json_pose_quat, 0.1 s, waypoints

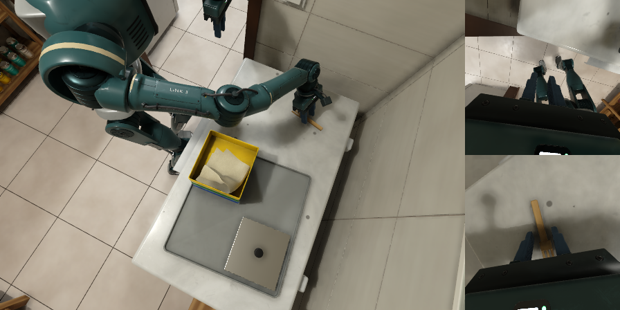R 658 -192 22, 27 -31 -91, -75 -66 0, 36. L 347 56 208, 0 -1 -100, -46 -89 1, 22. Base. Camera 320 -553 779, 4 30 -95, 100 -10 2
{"right": {"position": [0.658, -0.192, 0.022], "rotation": [0.086, 0.892, -0.400, 0.192], "gripper": 0.036}, "left": {"position": [0.347, 0.056, 0.208], "rotation": [0.005, 0.972, -0.236, 0.002], "gripper": 0.022}, "base": [0.000, 0.000, 0.000]}

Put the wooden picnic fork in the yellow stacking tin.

{"right": {"position": [0.658, -0.192, 0.019], "rotation": [0.086, 0.892, -0.400, 0.193], "gripper": 0.000}, "left": {"rotation": [0.009, 0.972, -0.235, 0.001]}}
